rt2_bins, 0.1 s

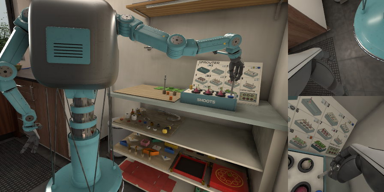R -31 -854 927, 1 0 -100, 38 -93 0, 11, tips 16 33 124, 24 58 125, 7 59 125. L 28 340 444, -54 17 -83, -84 -1 54, 96, tips 15 12 123, 21 -106 124, 4 -106 125. Base. Camera -840 -263 1007, 97 -9 -23, -9 -100 4

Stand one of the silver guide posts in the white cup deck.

0 128 128 126 128 128 128 255 128 128 128 128 128 128 128 128 128 128 128 128 128 128 128 0 128 128 128 128 128 128 128 128 128 128 128 128
